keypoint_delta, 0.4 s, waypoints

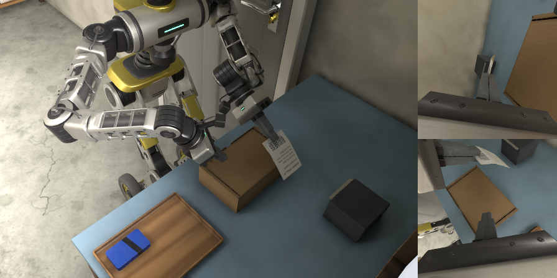R 52 739 618, 59 79 18, 30 0 -95, 0. L 185 709 662, 59 50 -64, -34 87 37, 0. Base. Camera 889, 2 74 68, 100 -2 0

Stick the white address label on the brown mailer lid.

L424514529502499502502499502 B500500500
